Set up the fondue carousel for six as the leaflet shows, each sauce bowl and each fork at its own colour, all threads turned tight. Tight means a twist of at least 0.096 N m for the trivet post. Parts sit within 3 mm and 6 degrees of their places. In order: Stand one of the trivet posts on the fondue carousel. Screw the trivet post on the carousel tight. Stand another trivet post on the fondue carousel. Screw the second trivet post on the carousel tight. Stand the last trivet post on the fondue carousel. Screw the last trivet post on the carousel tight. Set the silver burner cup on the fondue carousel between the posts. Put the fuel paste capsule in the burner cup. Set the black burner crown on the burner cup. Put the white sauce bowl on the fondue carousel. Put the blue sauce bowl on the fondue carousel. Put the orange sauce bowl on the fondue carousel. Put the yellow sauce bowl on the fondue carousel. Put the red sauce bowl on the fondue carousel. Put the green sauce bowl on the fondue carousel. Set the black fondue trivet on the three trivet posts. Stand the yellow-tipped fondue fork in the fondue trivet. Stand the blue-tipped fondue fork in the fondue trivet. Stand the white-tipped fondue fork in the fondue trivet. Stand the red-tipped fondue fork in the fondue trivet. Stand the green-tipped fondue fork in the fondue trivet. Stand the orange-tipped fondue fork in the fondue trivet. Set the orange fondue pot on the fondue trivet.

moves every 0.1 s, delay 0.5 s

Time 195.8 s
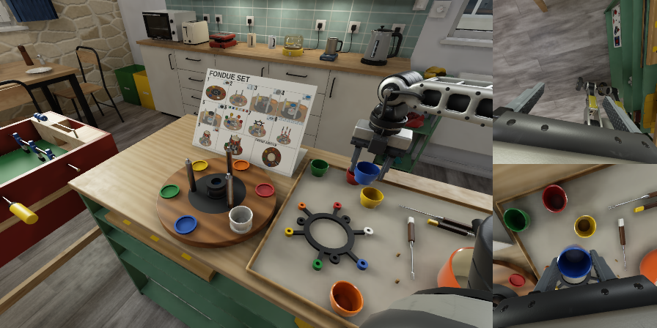C538 R570592363500600500586500448056e608531302 L391557243500600500582500557110e384524174 E466537

R441483490500495501500e467506531
R440483490499496501500e462502531
R440484490499496500500
R440489489500495500500
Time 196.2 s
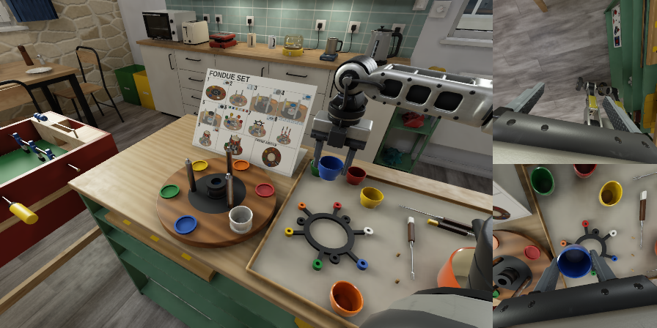C538 R541583358501600500589500454056e600534313 L391557243500600500583500557110e384524174 E466537

R439496489500494500500
R440506489500494500500
R441516490500495501500
R445527490500496501500
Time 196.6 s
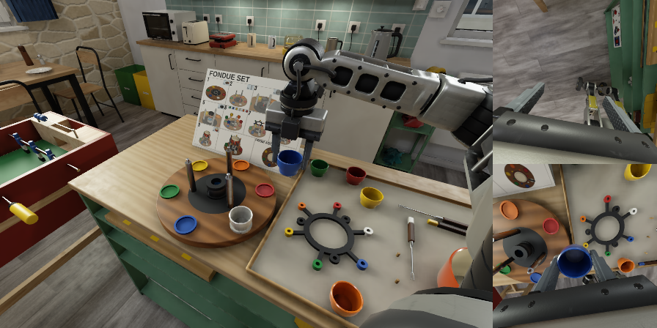C538 R518577354501600500591499459056e583536326 L391558243500600500582500557110e384524174 E466537

R450535491500496501500
R454541492501496501500
R458545493501496501500
R462544494500496500500
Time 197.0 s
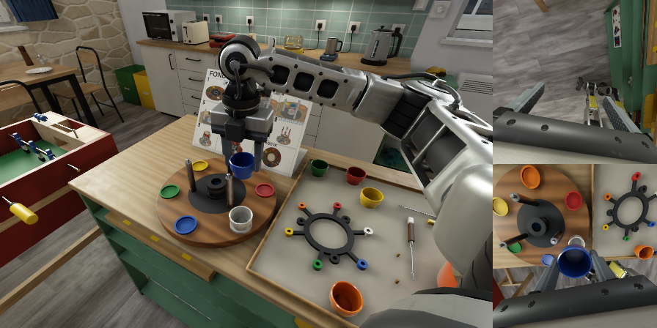C538 R489581349501600500595499468056e561539335 L391558243500600500582500557110e384524174 E466537

R467540495500497500500
R479531497501498501500
R491523499
R499513500
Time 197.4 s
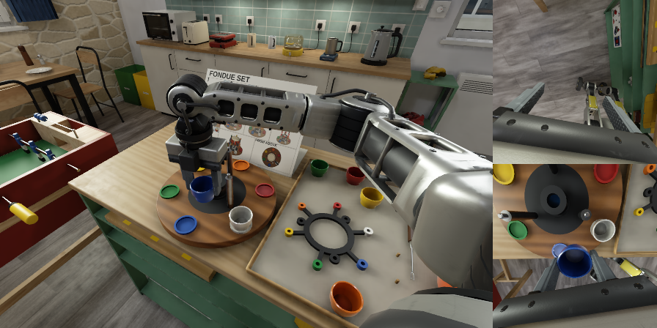C538 R472596346501600500596499473056e543547336 L391558243500600500582500557110e384524174 E466537

hold
hold
hold
hold
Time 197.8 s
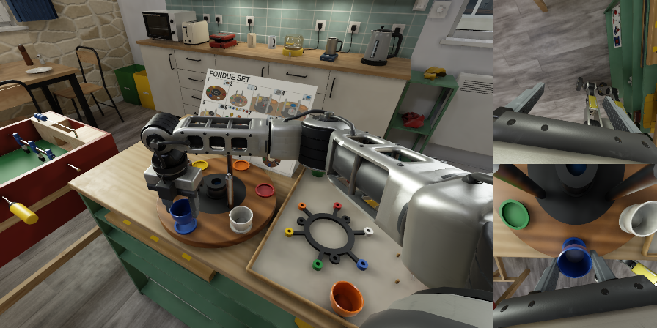C538 R462610344500600500597500476055e533553334 L391558243500600500583500556110e384524174 E466537

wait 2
R500501500
R500502501
R500504501
R500505500
R500506500
R500505500
